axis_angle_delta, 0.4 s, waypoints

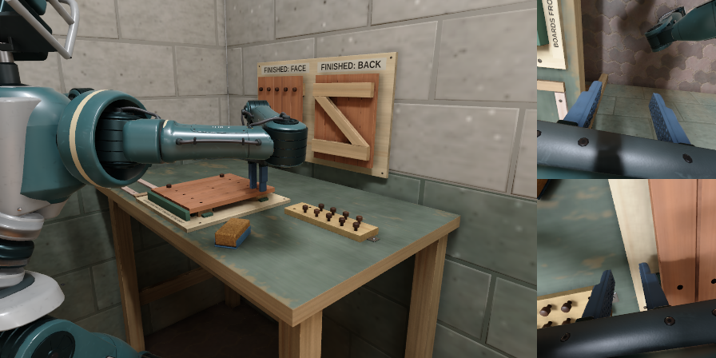R 436 -355 80, -1 1 -100, 50 87 0, 32. L 303 103 116, 1 0 -100, -80 61 0, 61. Base. Camera -481 -709 361, 91 32 -26, 33 -94 -1

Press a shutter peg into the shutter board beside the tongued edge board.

right position: -0.5 -11.8 -0.6; rotation: -0.94 -0.35 -0.05 0.5
